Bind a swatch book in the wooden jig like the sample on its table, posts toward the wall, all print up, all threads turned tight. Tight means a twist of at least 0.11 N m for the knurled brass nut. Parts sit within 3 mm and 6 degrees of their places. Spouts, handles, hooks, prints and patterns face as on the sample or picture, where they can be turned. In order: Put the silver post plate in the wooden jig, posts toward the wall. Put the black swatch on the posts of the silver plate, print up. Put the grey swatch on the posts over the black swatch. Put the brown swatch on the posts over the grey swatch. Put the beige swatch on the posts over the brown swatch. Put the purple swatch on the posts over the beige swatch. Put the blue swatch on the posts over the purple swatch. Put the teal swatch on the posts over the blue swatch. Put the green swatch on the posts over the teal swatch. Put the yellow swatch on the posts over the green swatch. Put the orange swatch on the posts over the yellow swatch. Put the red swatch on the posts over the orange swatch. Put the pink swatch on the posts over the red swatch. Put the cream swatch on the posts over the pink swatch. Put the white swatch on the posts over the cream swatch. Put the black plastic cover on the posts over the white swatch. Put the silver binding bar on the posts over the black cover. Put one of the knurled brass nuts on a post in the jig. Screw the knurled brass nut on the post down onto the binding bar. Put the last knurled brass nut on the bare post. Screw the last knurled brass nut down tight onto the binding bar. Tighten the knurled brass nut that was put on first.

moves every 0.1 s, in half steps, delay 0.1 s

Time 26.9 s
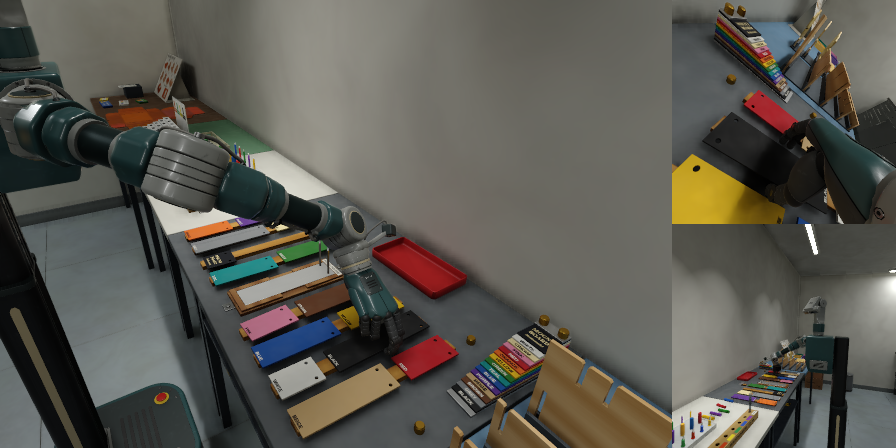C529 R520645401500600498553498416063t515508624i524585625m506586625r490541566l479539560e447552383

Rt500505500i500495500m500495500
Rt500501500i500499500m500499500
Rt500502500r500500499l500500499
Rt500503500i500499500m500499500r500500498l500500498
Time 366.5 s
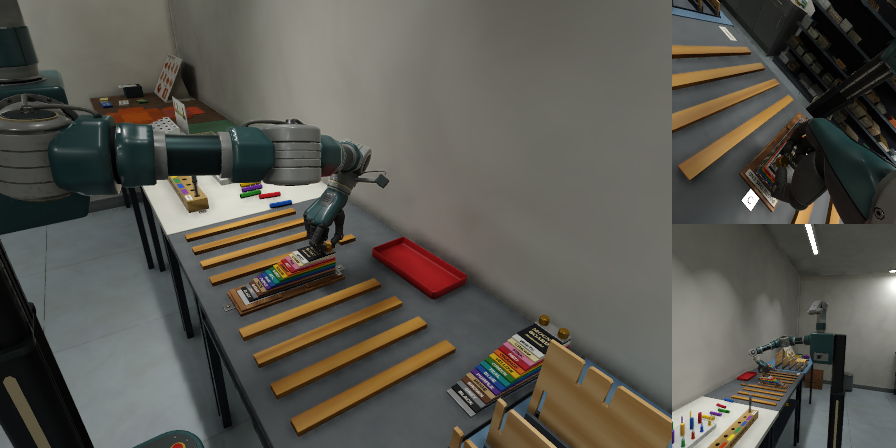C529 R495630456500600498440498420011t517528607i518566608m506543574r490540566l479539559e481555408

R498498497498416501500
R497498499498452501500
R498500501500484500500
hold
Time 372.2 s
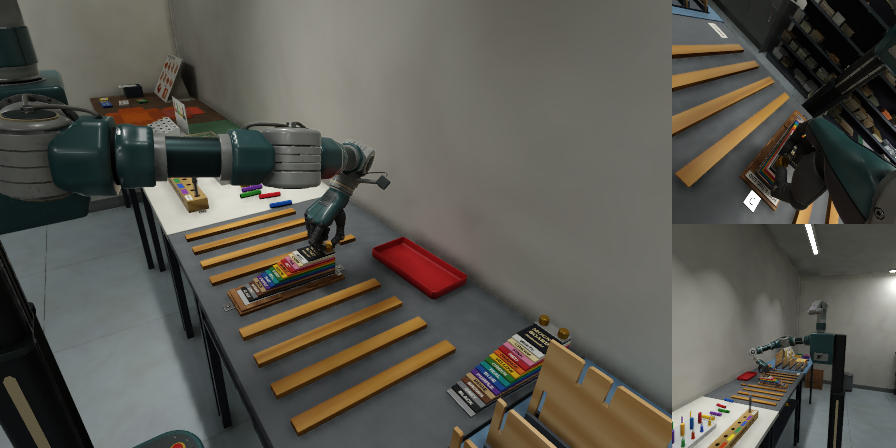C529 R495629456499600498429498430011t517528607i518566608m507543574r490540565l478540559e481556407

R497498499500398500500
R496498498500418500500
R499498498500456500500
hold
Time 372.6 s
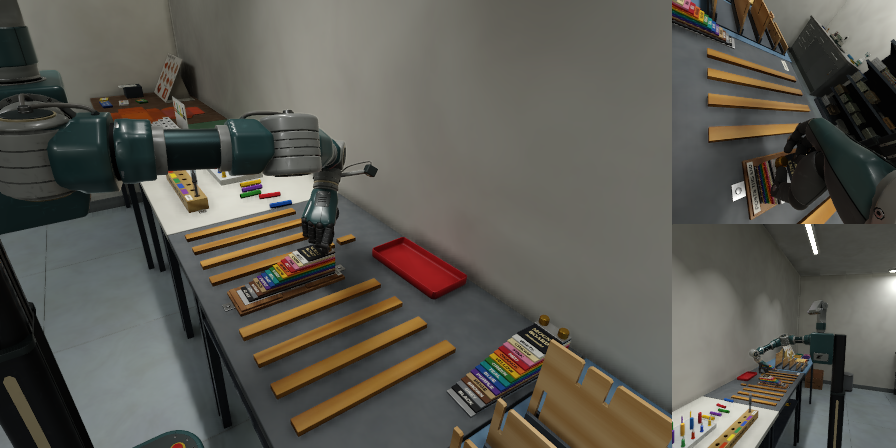C529 R495629455499600498488498401011t517528607i518566608m507543574r490540566l479539560e481551409

R498500501
hold
hold
Rt500505500i500495500
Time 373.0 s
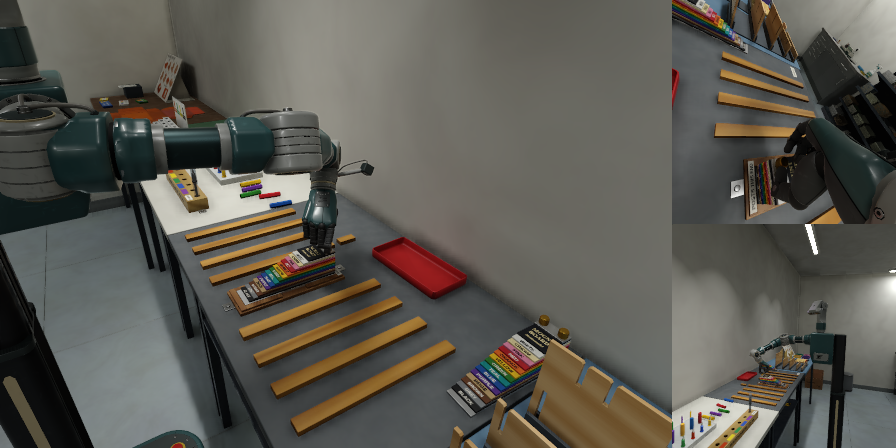C529 R495629455499600498493498400011t517528607i518566608m507543574r490540566l479539560e481551409

hold
Ri500495500
R497498499t501500500i501495500
Rt501497500i501495500
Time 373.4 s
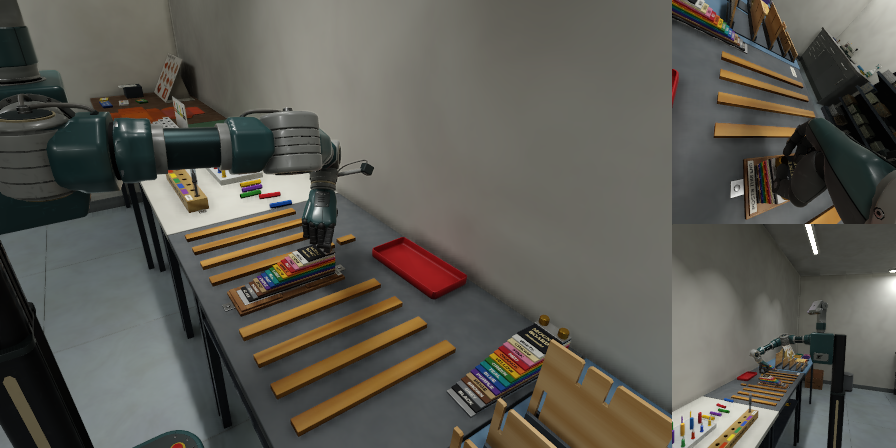C529 R495629455499600498493498400005t517532607i518561608m507543574r490540566l479539560e481551409

Ri500495500
Rt500503498i500496498
Rt501512494i502490493m500500498r500501498l500500498
Rt502519490i504484488m500500497r500500497l501500497
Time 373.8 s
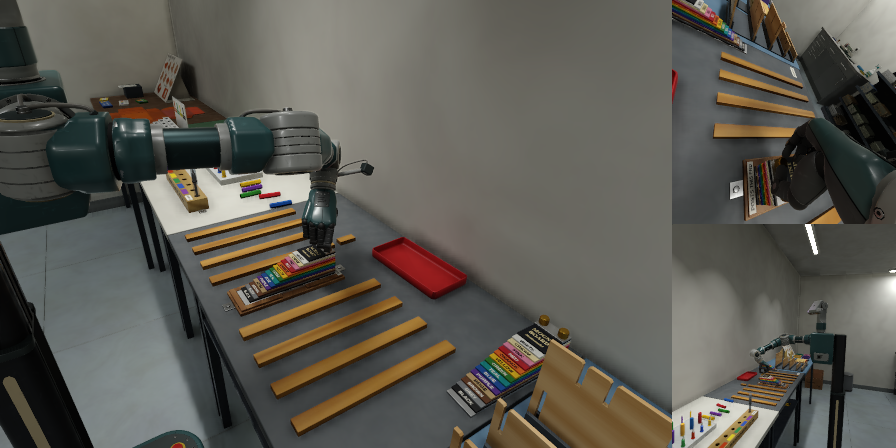C529 R495629455499600498493498400005t518531607i518558609m507543574r490540566l479539560e481551408

Rt502519489i504482487m500500497
Rt502521488i505480486m500500497r500500497l501501497
Rm500500497r500500497
Rm500500497l500500498
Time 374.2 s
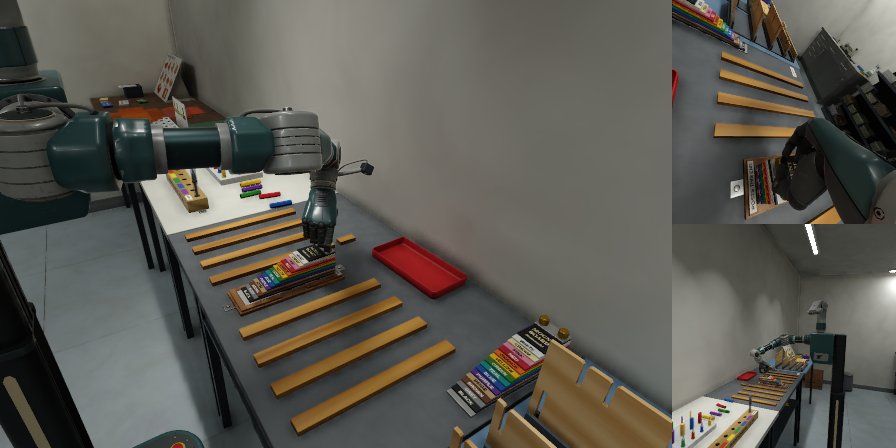C529 R495629455500600498493498400004t518532607i518559609m507543570r490540562l479539556e481551408

Ri505479485m500500497r500500497l500500498
hold
Rm500500497r500501497l500501498
hold
R496500501500510500500
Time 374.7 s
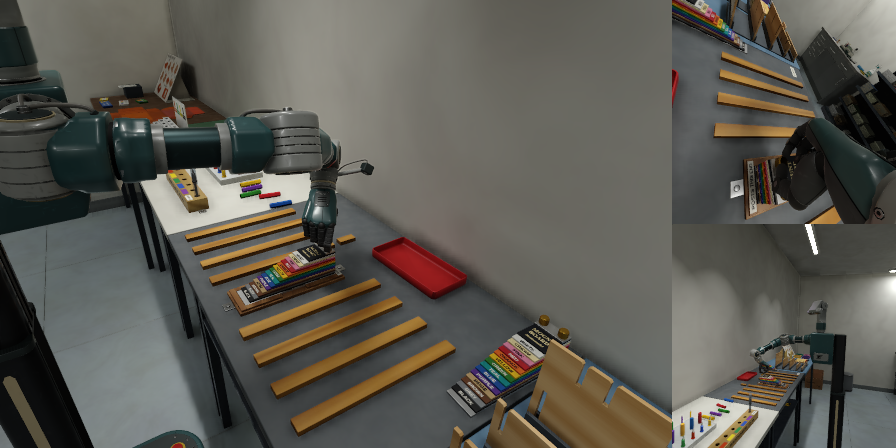C529 R495629455499600498493498400004t518532607i518559609m507543566r490540559l479540553e481551408

R496500501500528500500m500501498r500501499l500501498
R496500501500546500500
R497500502499556498500
R497500502499562498500i504480486m500501499r499501499
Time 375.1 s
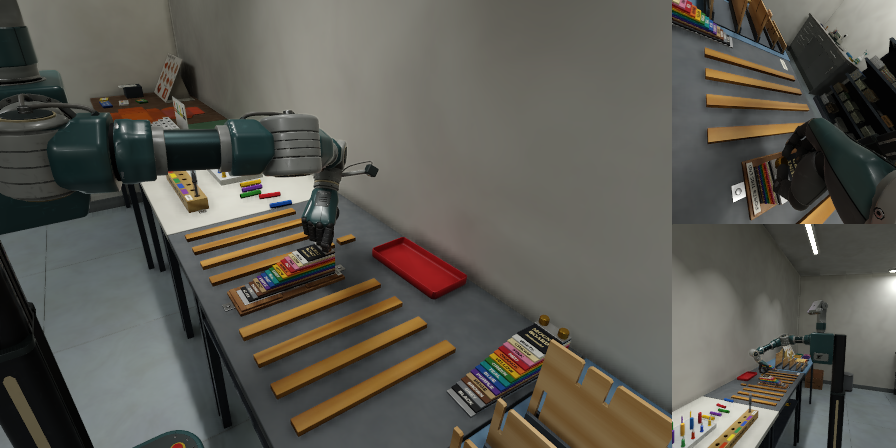C529 R495629455499600498481498402004t516532607i518559609m507544564r490541557l478541552e481552409

R497500502499566498500
R497502502500568500500
R498502504500570500500
R498502504502560499500
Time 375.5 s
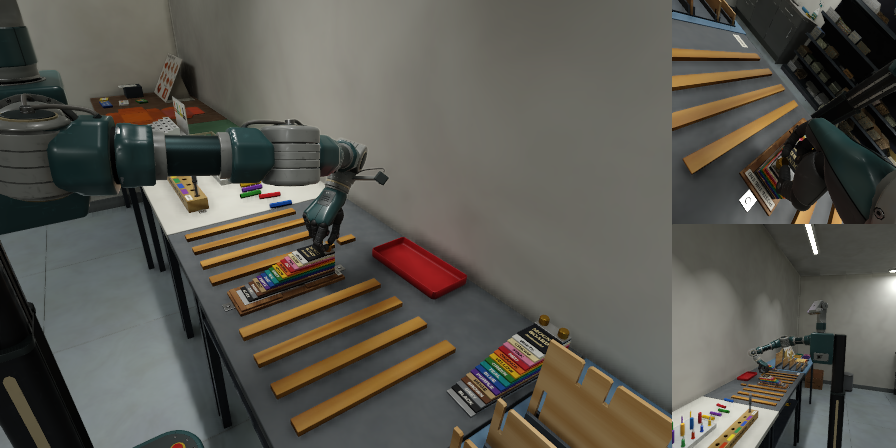C529 R495629455499600498436498423004t513533607i519559609m507545562r490542556l478541551e481556408

R498502504502540499500t509520487r500501499
R498502504500524500500
R497498502500490500500
Rt511520487i503480486
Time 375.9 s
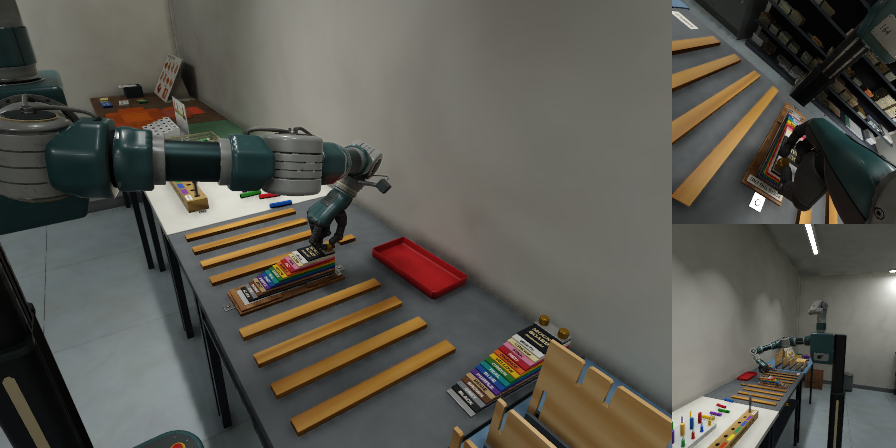C529 R495629455499600498417498445004t511533607i520559609m507545562r490542556l478541551e482558404

hold
hold
hold
Rt507512494i502488493
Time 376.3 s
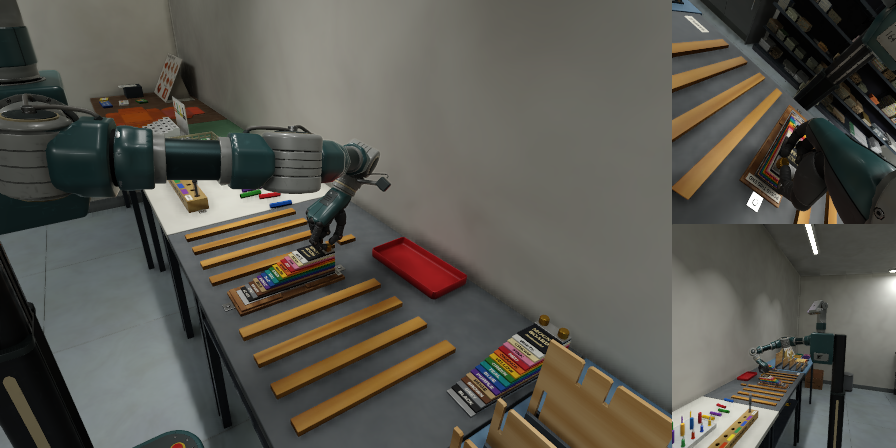C529 R495629455499600498420498439004t512533607i519559609m507545562r490543556l478541551e481557405

Rt501501500i500499500
Rt499499500i499501500
Rt498498500i498502500
Rt499497500i499503500
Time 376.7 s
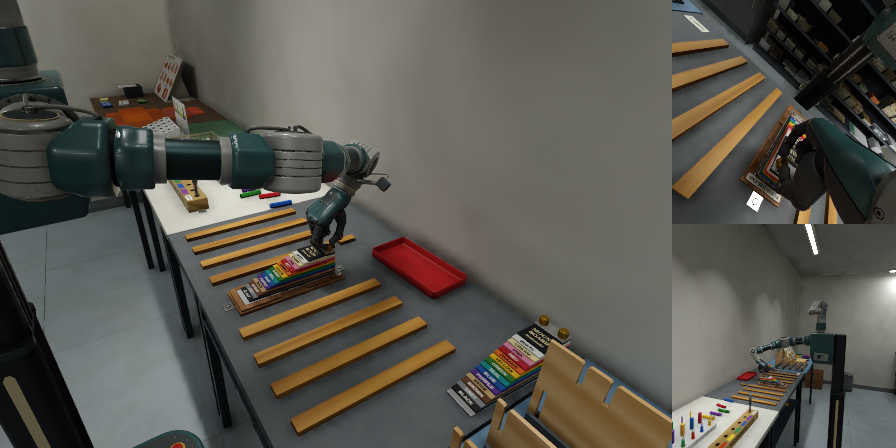C529 R495629456499600498420498439004t512533607i520559609m507545562r490543556l478541551e481557405

Rt501495500i499506499m500499502r500499502l500499501
Rt504496499i499506499m500499507r500499504l500499503
Rt504498499i499504499m500498507l501498507
Rt504500499m500499507r500499506
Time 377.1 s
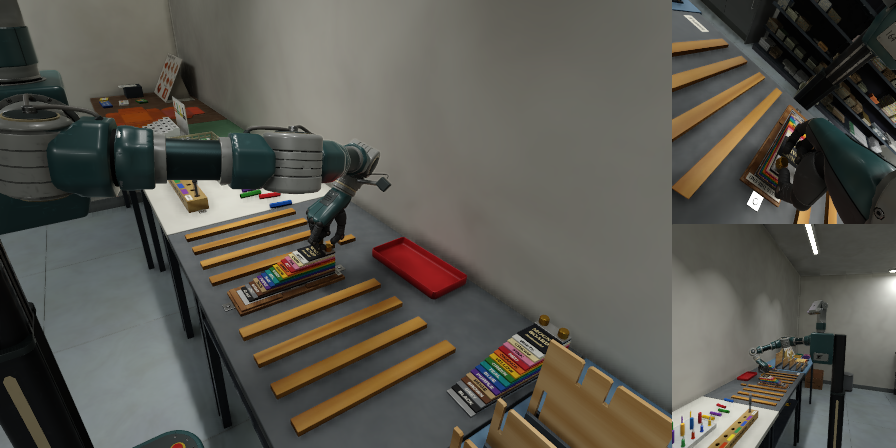C529 R495629456499600498420498440011t513528607i518565608m507544565r490542558l478541552e482557405

Rm500500505l500500503
Rr500500503l500500502
Rm499500502r500500502l500500502
Rr500500502
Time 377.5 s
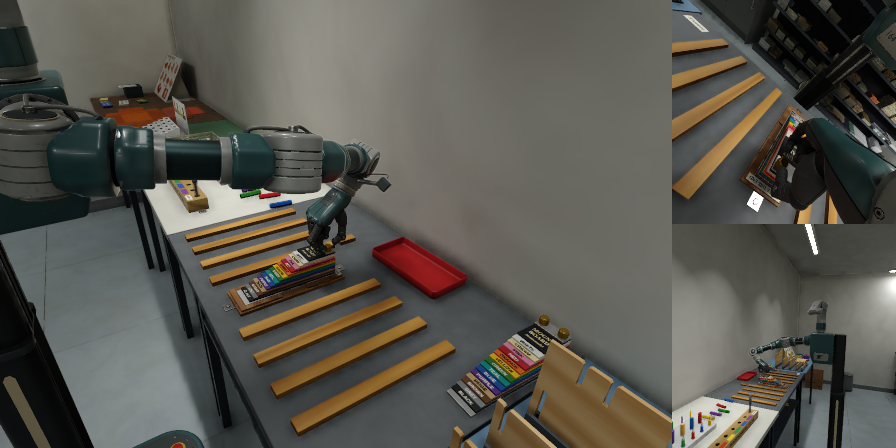C529 R495629456499600498420498440012t517528606i518566608m507544573r490541563l478539558e482557405

Rm500500501
Rr500499501
Rr500499501
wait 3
R496480498
R496462498t500497500i499502499
R496442501500496500500t499491500i498508499
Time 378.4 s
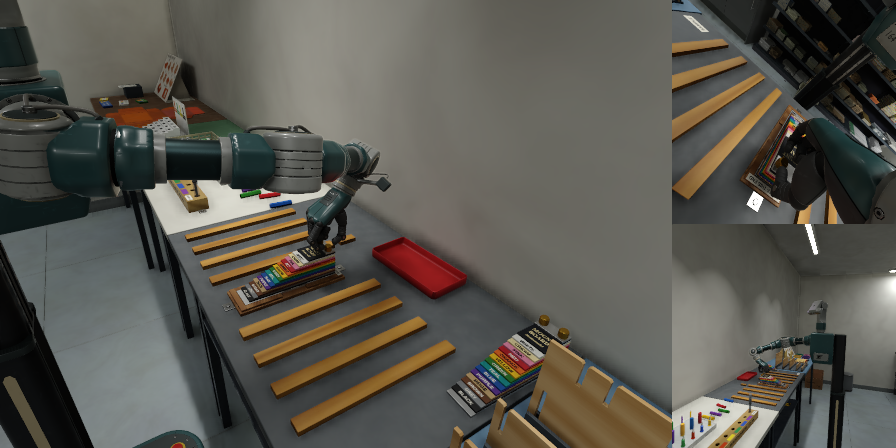C529 R495628455499600498420498440011t517528606i518566608m506544574r490540566l478539559e482557404

R492436503500488500500t499488502i498513501e502450503
R489436505500476500500t498485509i498515509e499436513
R484442505500468500500
R478454507500462500500e492448517
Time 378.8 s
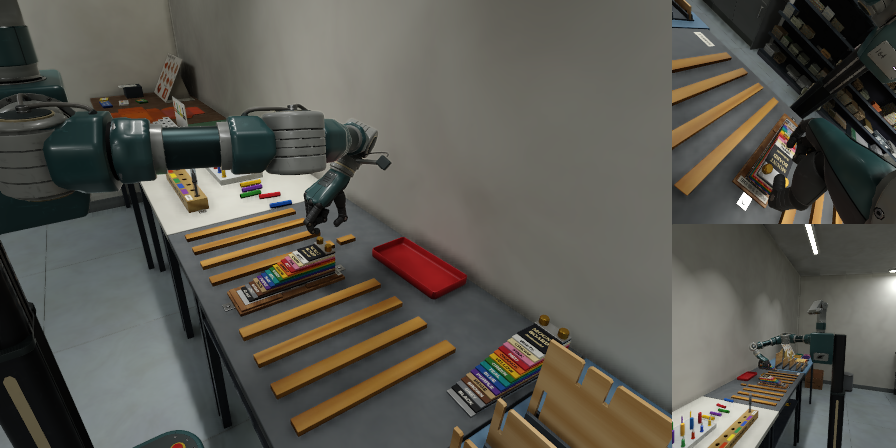C529 R494616456499600498426498433030t516516609i516579611m506544574r490540566l478539559e483547404

R476460507500462500500t500497502i500501501e489444517
R472466509500462500500t499499501e489456517
R468470509500462500500t500499500e489462517
R466476510500462500500e486460519
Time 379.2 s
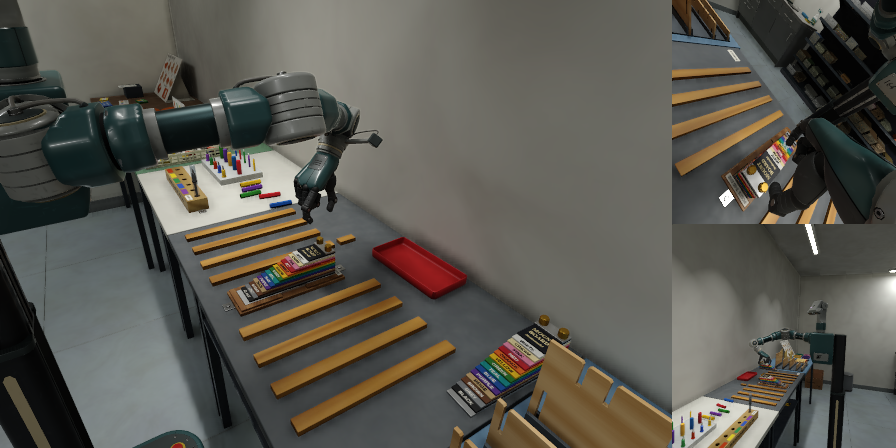C529 R491608457499600498443498418039t515510615i515584616m506544574r490540566l478539559e481536407

R466474510502462499500
R464476512502462499500
R463476513500462500500
R461474514500462500500
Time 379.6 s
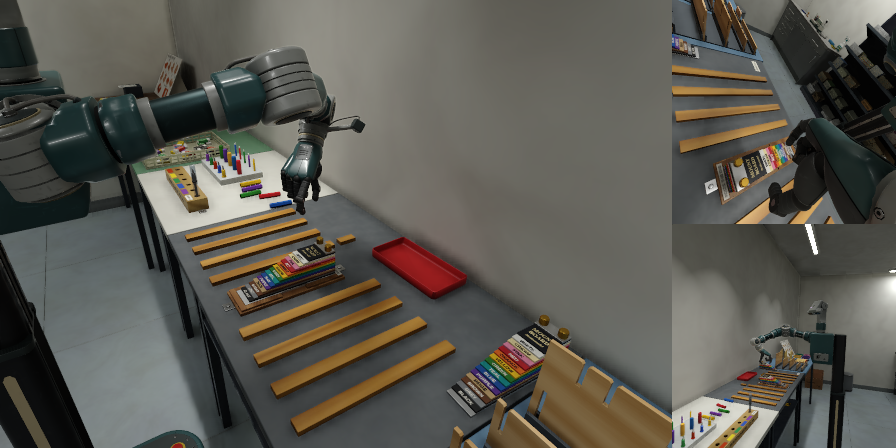C529 R484603459500600499470499405040t515509615i515584616m506544574r490540566l478539559e479529409

R458472513500464500500
R458472513500468500500
R462476511500474500500
R476484507
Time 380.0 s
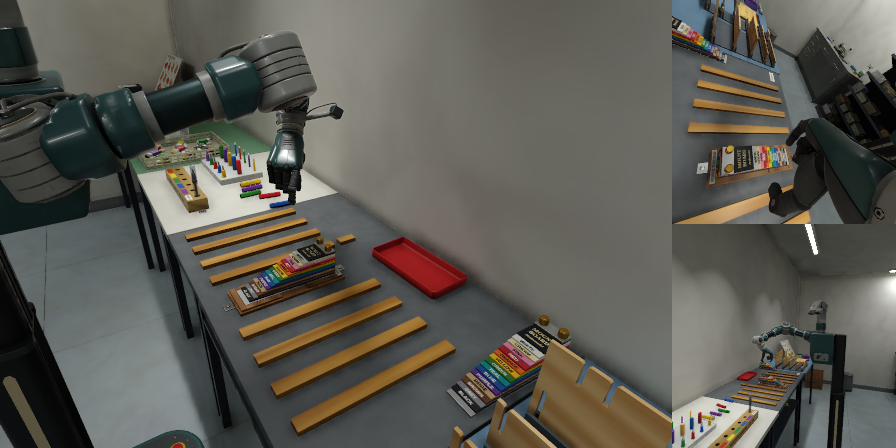C529 R476597461500600499495499400040t515509615i515584616m506544574r490540566l478539559e477524411

R489494502500496500500
hold
hold
hold
